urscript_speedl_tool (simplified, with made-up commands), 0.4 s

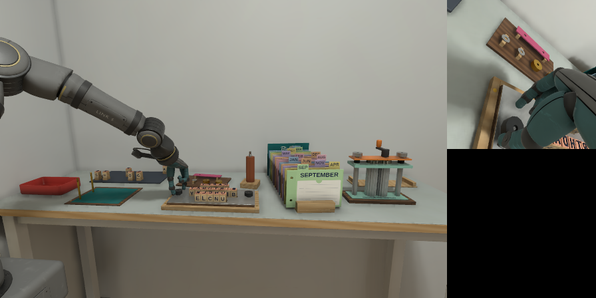R -145 257 720, 0 100 0, 51 0 86, 25, tips 11 11 105, 13 61 105, 5 36 62. Base. Camera 292, 0 18 98, 100 2 0

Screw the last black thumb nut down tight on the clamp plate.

speedl(in_tool([-0.006, 0.042, 0.000, 0.01, 0.00, 0.00]), a=5)
rq_move(213)
set_thumb([0.001, 0.011, -0.002])
set_index([0.000, 0.000, 0.000])
set_middle([0.000, 0.000, 0.000])
set_base([0.000, 0.000, 0.000])
